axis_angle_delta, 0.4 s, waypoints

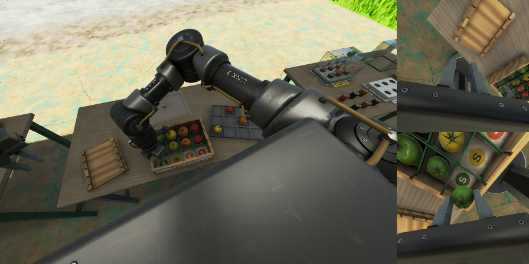R 387 34 128, 0 0 -100, -83 -56 0, 41. L 460 370 308, 0 0 -100, 40 -92 0, 26. Base. Head -28 59. Camera 110 -31 711, 45 -23 -86, -46 -89 0

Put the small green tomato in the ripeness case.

right position: 0.1 0.0 -3.2; rotation: -0.04 0.03 -1.00 0.5; gripper: 3.8
left position: 0.0 0.0 0.0
